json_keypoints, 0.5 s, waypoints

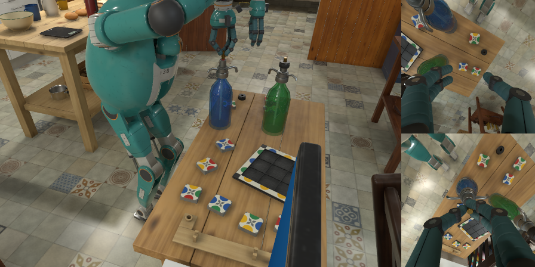R 388 -11 324, 3 4 -100, 67 74 5, 0, tips 0 -10 145, 12 4 146, -12 10 147. L 445 159 328, 0 0 -100, -54 84 0, 56, tips 0 37 145, 12 -36 146, -12 -36 146. Base. Camera 798 -975 708, -37 72 -59, 89 46 1
{"right": {"points": [384.5, -16.2, 444.3, 380.9, -18.7, 323.9, 394.3, -3.9, 324.9], "thumb": [0.0, -10.0, 145.5], "index": [11.5, 3.7, 145.8], "middle": [-11.5, 9.9, 147.3]}, "left": {"points": [445.0, 159.3, 447.6, 424.1, 191.3, 327.7, 465.0, 127.6, 327.5], "thumb": [0.0, 36.6, 145.0], "index": [11.5, -36.1, 146.3], "middle": [-11.5, -36.3, 146.5]}, "base": [0.0, 0.0, 0.000]}

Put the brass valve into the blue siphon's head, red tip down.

{"right": {"points": [384.2, -16.2, 430.8, 380.5, -18.6, 310.5, 394.0, -3.8, 311.4], "thumb": [0.0, -7.1, 144.2], "index": [11.5, 3.4, 145.3], "middle": [-11.5, 5.7, 145.9]}, "left": {"points": [444.9, 159.3, 447.6, 423.8, 191.6, 327.8, 465.1, 127.4, 327.5], "thumb": [0.0, 36.8, 145.0], "index": [11.5, -35.7, 146.3], "middle": [-11.5, -35.9, 146.4]}, "base": [-0.1, 0.3, 0.000]}
